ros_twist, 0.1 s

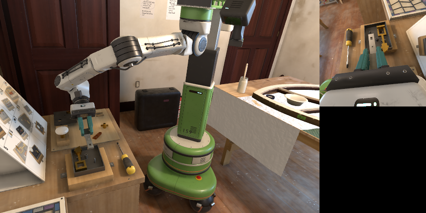R 753 -290 90, 56 59 -58, 73 -69 0, 24. Base. Camera 1368 222 592, -85 -29 -43, -36 93 8

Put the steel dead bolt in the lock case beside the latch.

twist: {linear: {x: 0.088, y: 0.110, z: -0.033}, angular: {x: 0.02, y: -0.08, z: -0.04}}
gripper: {position: 0.000}
cmd_vel: {linear: {x: 0.000, y: 0.000}, angular: {z: 0.00}}
